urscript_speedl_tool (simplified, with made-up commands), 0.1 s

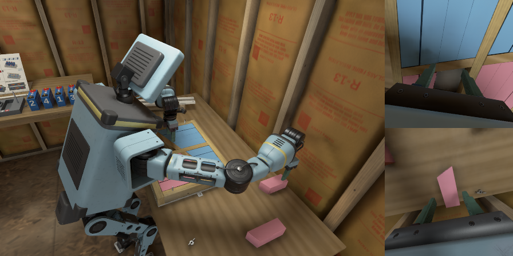R 426 738 680, -1 100 0, -40 -1 92, 63. L -90 744 934, 0 100 0, 40 0 -92, 63. Base. Camera 843, 2 59 81, 100 -4 0

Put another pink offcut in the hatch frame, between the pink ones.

right: speedl(in_tool([-0.009, 0.001, 0.005, 0.02, -0.02, -0.09]), a=5)
right: rq_move(108)
left: speedl(in_tool([0.000, 0.000, 0.000, 0.00, 0.00, 0.00]), a=5)
left: rq_move(110)
set_base([0.000, 0.000, 0.00])
